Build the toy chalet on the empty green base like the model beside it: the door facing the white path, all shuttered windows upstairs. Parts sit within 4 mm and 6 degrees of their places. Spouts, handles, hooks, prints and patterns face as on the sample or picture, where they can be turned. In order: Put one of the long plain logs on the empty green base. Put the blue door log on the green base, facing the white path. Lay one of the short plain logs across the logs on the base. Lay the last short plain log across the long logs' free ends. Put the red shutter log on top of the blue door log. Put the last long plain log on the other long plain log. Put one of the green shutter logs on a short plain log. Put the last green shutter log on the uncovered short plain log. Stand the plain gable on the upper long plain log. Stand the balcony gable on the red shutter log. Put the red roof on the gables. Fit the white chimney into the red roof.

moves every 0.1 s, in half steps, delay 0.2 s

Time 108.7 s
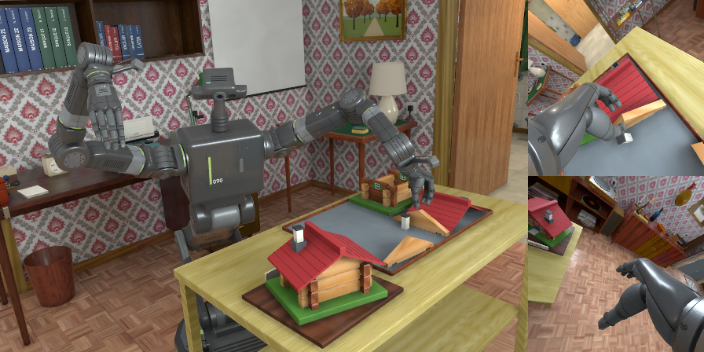C518 R404559529500600500539500408096t515488623i521606624m504606625r487607622l472604602e353573570 L613637585500600500423500436031t515476624i524430626m506430626r490460566l479461559e574568642

hold
L501496504
hold
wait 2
L500516502
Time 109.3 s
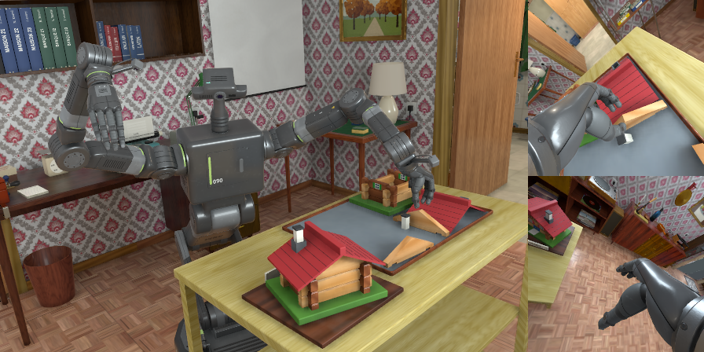C518 R404559529500600501539501408096t515488623i521606624m504606625r487607622l472604602e353573570 L613636585500600500423500436031t515476624i524430626m506430626r490460566l479461559e574567643

L499532504
L499544504
L500544502
L500536502
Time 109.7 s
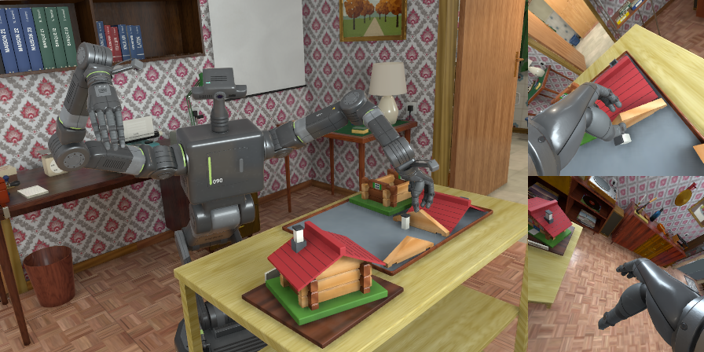C518 R404559529500600500539501408096t515488623i521606624m504606625r487607622l472604602e353573570 L613641585500600500423500436031t515476624i524430626m506430626r490460566l479461559e574569642

L500522502
L500508502
hold
hold
